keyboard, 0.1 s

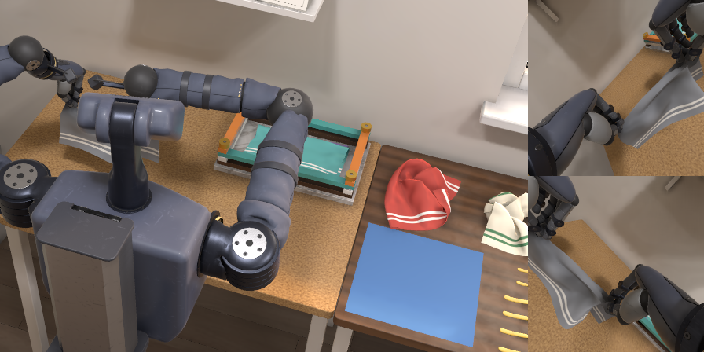R -181 1172 1401, 1 100 3, 7 -3 100, 0, tips 15 31 123, 21 44 124, 5 42 123, -13 47 122, -28 49 110. L -357 1171 1450, 1 100 2, -51 2 -86, 0, tips 14 -40 122, 21 -46 124, 3 -46 125, -13 -47 122, -28 -49 110. Base. Camera 2144, 5 69 72, 100 -8 0

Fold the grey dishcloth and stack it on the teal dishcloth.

R> d11 r1 w1 L> d11 r2 w1
